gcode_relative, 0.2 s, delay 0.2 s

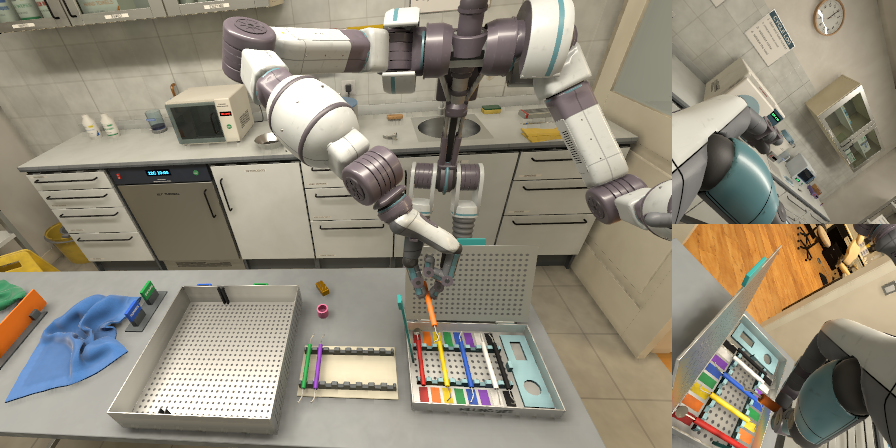R 691 -84 208, 38 0 -93, -6 100 -3, 0, tips 21 47 153, 24 70 155, 9 56 79. L 760 230 410, 23 -97 1, -97 -23 -12, 119, tips 21 14 152, 30 -130 154, 6 -130 154. Base. Camera 1140 -125 703, -77 -22 -60, -22 97 -8

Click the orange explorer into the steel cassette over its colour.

T1 G91 G1 X6.0 Y6.0 Z-45.5 A0.9 B0.3 C0.1 S0.0
